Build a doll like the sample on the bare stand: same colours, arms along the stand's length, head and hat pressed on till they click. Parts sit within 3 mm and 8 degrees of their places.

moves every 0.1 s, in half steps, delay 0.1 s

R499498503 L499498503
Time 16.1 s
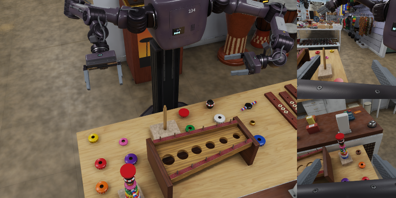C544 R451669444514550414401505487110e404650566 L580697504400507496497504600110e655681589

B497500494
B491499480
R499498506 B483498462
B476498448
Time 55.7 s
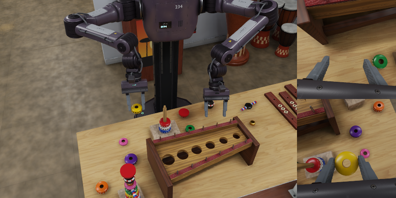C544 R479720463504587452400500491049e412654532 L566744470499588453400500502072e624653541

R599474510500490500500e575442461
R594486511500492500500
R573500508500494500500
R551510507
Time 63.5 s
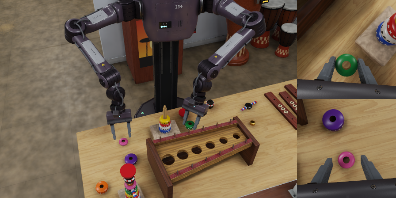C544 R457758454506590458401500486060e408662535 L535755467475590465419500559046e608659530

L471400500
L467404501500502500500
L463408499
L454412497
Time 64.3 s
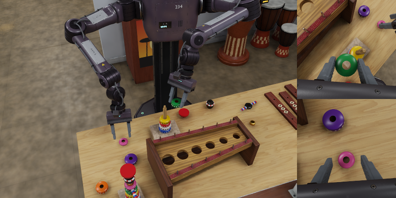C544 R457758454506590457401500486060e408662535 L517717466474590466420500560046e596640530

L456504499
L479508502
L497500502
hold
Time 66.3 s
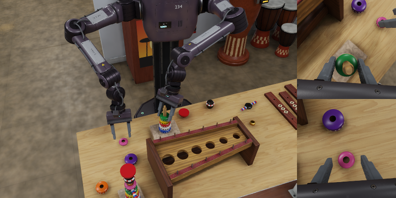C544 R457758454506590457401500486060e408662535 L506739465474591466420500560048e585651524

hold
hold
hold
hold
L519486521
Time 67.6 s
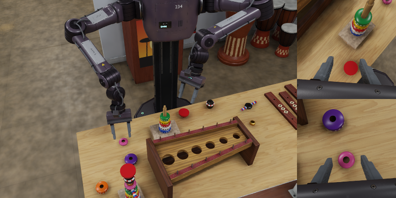C544 R457758454506590458401500486060e408662535 L535730486475591466420500560055e615644537

L599508542
L600512536
L600518533502500499500
L600522529e554520575
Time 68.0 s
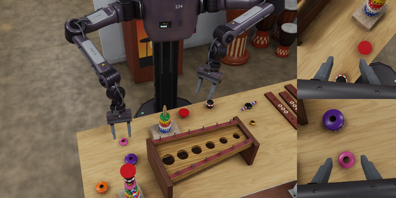C544 R457758454506590457401500486060e408662535 L557732494475591467420500560055e633647553

L598524527502500499500
L600526526
L599528524502500499500
L597532521
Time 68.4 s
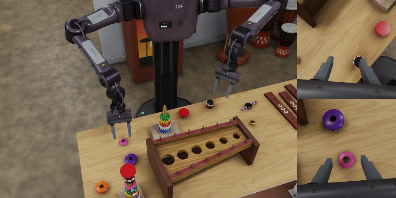C544 R457758454506590458401500486060e408662535 L579738499475591468420500560055e645653572

L597536518502500499500
L596538517
L595540515
L591544513501500497500
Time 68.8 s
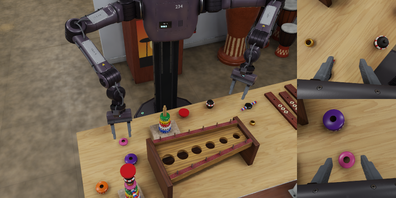C544 R457758454506590457401500486060e409662535 L600746503475592469420500561055e650660587

L582546510
L559542505
L537534501
L517518500
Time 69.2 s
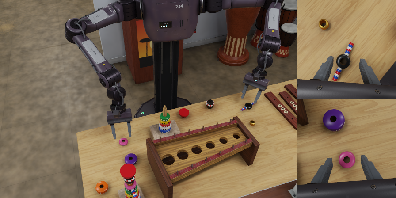C544 R457758454506590457401500486060e409662535 L616756505476592469421500561055e650664594

hold
hold
hold
hold
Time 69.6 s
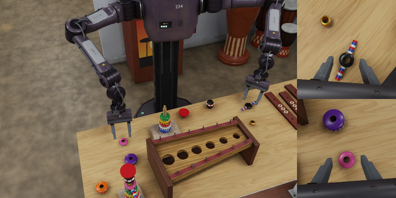C544 R457758454506590457401500486060e409662535 L618758504476592469420500561055e650664593

hold
L498498501
L496498501
hold
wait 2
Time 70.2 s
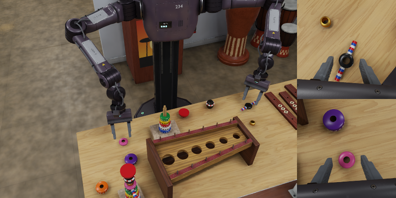C544 R457758454506590457401500486060e409662535 L617758504477592469420500561055e650664593

L496520498
L494540495
L494538495
L496526498
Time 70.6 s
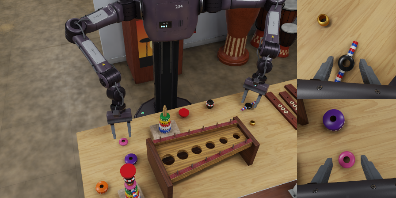C544 R457758454506590457401500486060e409662535 L616764503476592469421500561055e650664590

L498512501500500500500
L499502503
hold
L499498503500500500470
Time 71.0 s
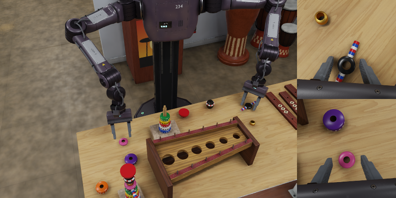C544 R457758454506590457401500486060e409662535 L616766503476592469421500561055e650664588

hold
hold
L498498501
hold
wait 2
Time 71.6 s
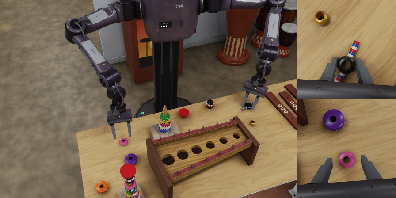C544 R457758454506590457401500486060e409662535 L616766503476592469421500561037e650664588

hold
L482474495500502500500
L463450489
L442436482500504500500
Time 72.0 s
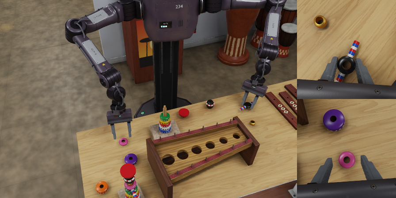C544 R457758454506590457401500486060e409662535 L613763502476592469421500561037e650664588

L427432478500508500500
L417436474500508500500
L413440472500508500500
L412442470500506500500
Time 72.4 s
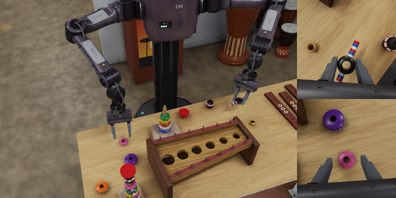C544 R457758454506590457401500486060e409662535 L597749497475592471424500565037e649661581

L410444472500506500500
L409448473500508500500
L408450471500508500500
L409450470498508501500
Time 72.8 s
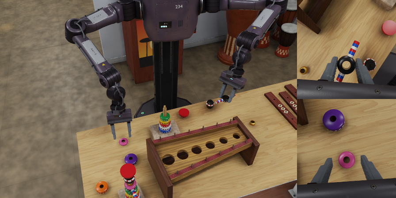C544 R457758454506590458401500486060e409662535 L577737490473592472428500569037e643655567

L409452470498508501500
L408454471500506500500e441468429
L406456469500506500500
L406458469498508501500
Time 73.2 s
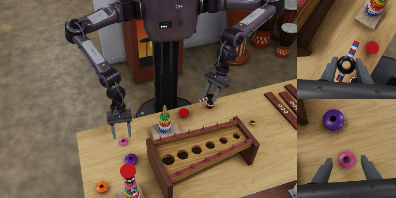C544 R457758454506590457401500486060e408662535 L554726482472592474432500573037e629648548

L406460469498508501500
L406462469500506500500
L405464471500506500500
L404468469498508501500
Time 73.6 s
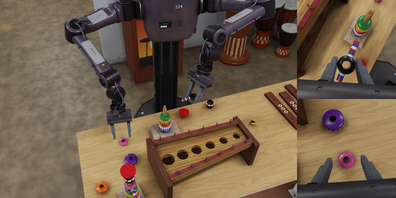C544 R457758454506590457401500486060e408662535 L536719475471592475436500576037e617644539

L404472469498508501500e407484459
L405480471500506500500e401486466
L410490472498506501500
L431504477498504501500
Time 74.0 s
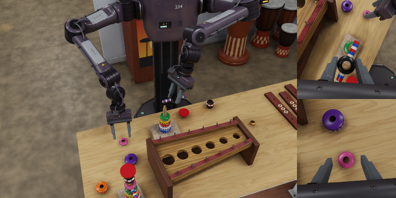C544 R457758454506590457401500486060e408662535 L514714468469592477440500580037e597641530

L457516486498502501500
L482512495
L498502501
hold
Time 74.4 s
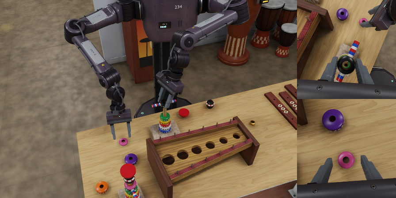C544 R457758454506590458401500486060e408662535 L505716465469592477441500581037e586642527

hold
hold
hold
hold
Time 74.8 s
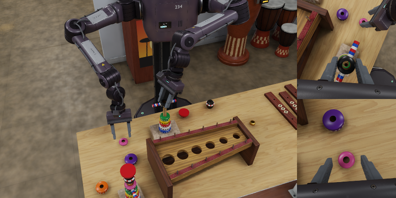C544 R457758454506590457401500486060e408662535 L505716465468592477441500581037e586642527

L505498504
hold
hold
hold
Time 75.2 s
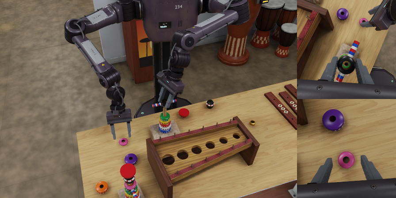C544 R457758454506590457401500486060e408662535 L505716465468592477441500581037e587642527

L501506502
L502516503502502499500
L502522503
L502524503
L502530503
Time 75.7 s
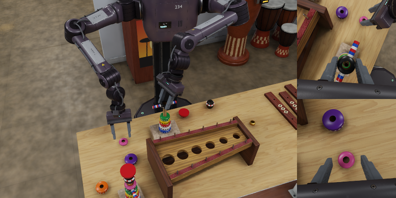C544 R457758454506590458401500486060e408662535 L505719465469592478442500581037e586644526

L502536503
L502546503498500501500
L501554502
L503540501
